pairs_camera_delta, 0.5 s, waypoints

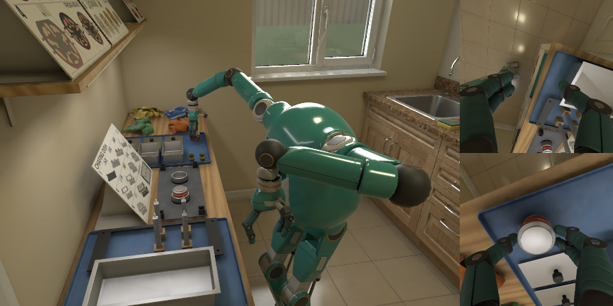R -205 -112 1920, 0 91 42, -12 42 -90, 56, tips 0 -38 145, 12 36 147, -12 36 147. L 99 215 870, 2 91 42, -92 18 -36, 71, tips 0 45 145, 12 -44 146, -12 -44 147. Base. Camera 775, -1 -90 -43

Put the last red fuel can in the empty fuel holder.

R: position x=+0 y=-8 z=-4 grip=-20 thumb thumb_x=+0 thumb_y=+17 thumb_z=-3 index index_x=+0 index_y=-13 index_z=-2 middle middle_x=+0 middle_y=-13 middle_z=-2 | L: grip=+1 thumb thumb_x=+0 thumb_y=+0 thumb_z=+0 index index_x=+0 index_y=+0 index_z=+0 middle middle_x=+0 middle_y=+0 middle_z=+0
